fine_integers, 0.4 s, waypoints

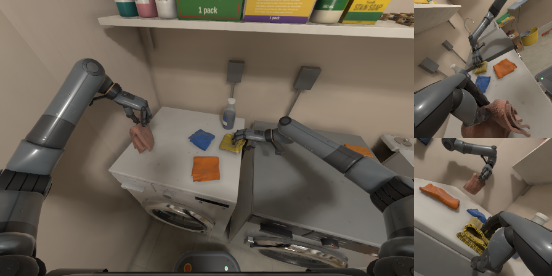R 607 -175 869, 15 42 -89, 30 84 45, 55, tips 17 11 124, 27 82 125, 6 83 124, -16 83 121. L 581 270 1041, -1 0 -100, -12 99 0, 5, tips 12 -30 124, 24 -50 125, 6 -54 127, -13 -48 122. Base. Head 0 46. Camera 131 0 1415, 70 0 -72, 0 -100 0
60701,-17519,86941,5128,29357,6955,5491,1677,1119,12361,2680,8250,12465,560,8269,12445,-1582,8297,12088,58121,27044,104144,1926,-31296,11,532,1152,-3033,12401,2375,-5030,12485,560,-5400,12728,-1267,-4833,12154,0,0,0,-8,8009

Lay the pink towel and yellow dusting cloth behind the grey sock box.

60644,-17600,86367,5117,29283,7196,5102,1677,1469,12361,2680,8051,12465,560,8181,12447,-1532,7897,12088,58118,27046,104155,1928,-31293,27,54,1904,-6061,11330,2284,-3434,11818,560,-4142,12036,-1310,-4697,12095,-1,0,-3,-8,8006
